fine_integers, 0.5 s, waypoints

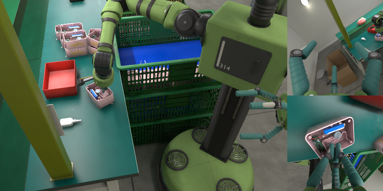R 271 -487 55, -19 -28 -94, -3 -96 29, 7. L 410 81 425, 53 -84 -7, -85 -53 -4, 102. Camera 829 108 867, -56 -39 -73, -56 83 0
27122,-48706,5479,28355,-814,-2612,654,41040,8125,42502,16645,-9685,15903,10200

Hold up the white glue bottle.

30920,-48861,9681,27613,1546,-1213,2394,41022,8142,42504,16645,-9685,15900,10199
